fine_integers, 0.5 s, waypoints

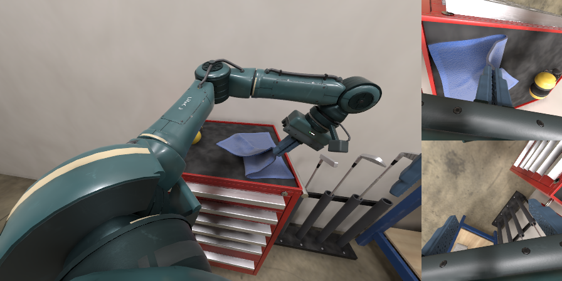R 401 -38 1158, 0 0 -100, 0 100 0, 110. L 449 235 1075, -21 43 -88, -61 65 46, 4. Camera 81 73 1337, 48 69 -54, 82 -57 0
40119,-3821,115827,-10,31409,11,11000,44857,23532,107521,10556,-28080,-7662,356

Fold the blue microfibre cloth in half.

40097,-3791,115839,-8,31411,14,11000,44890,23378,107421,10553,-28082,-7663,0
